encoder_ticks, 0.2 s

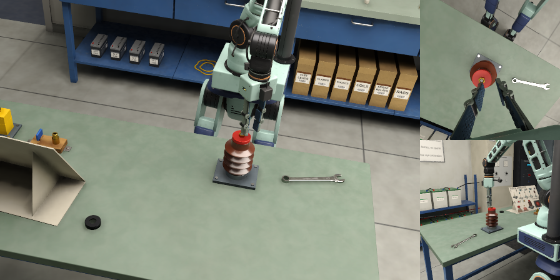R joints -55 19 -49 108 16 60 132, 456 101 208, 1 0 -100, -73 68 -1, 33. Torso joints 372. Base. Camera 1736 218 1205, -75 -14 -64, -25 97 8
1426,2261,1488,3272,2235,2731,3549,33,372,0,0,2048

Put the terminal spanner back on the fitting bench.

1389,2259,1529,3272,2225,2723,3518,33,372,0,0,2048
